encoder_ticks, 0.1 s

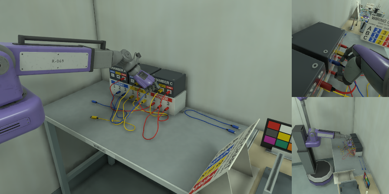R joints -4 76 89 -38 -56 112, 715 -40 892, 42 14 -90, 14 -99 -9, 0, tips 16 32 104, 19 63 105, 7 32 71, -8 28 66, -17 31 57. Torso joints 714. Base. Camera -88 -808 1423, 62 63 -46, 71 -71 -2
2001,2912,89,1615,1411,3324,0,16,32,104,19,63,105,7,32,71,-8,28,66,-17,31,57,714,0,0,2048

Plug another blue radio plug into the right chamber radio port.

1996,2934,78,1613,1362,3349,6,17,29,104,18,67,105,7,34,80,-8,29,71,-18,32,62,714,0,0,2048
